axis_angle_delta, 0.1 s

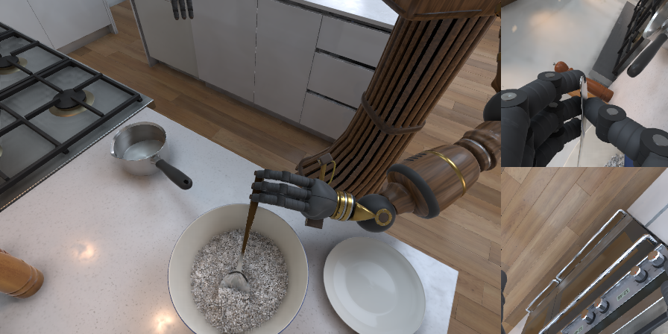R 699 -236 194, 0 0 -100, 0 100 0, 126, tips 0 -75 145, 23 74 147, 0 74 147, -23 74 147. L 596 500 149, 93 -34 16, -1 -45 -89, 0, tips 0 7 143, 23 -9 147, 0 -6 146, -23 -5 146. Camera 684 787 598, -14 -60 -79, -98 20 2

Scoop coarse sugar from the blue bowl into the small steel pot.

right position: 0.0 0.0 0.0
left position: -0.2 -0.4 0.8; rotation: 0.94 -0.33 0.02 3.0; thumb: 0.0 -2.5 -1.5; index: 0.0 2.4 -1.3; middle: 0.0 1.7 -0.9; ring: 0.0 1.7 -0.9
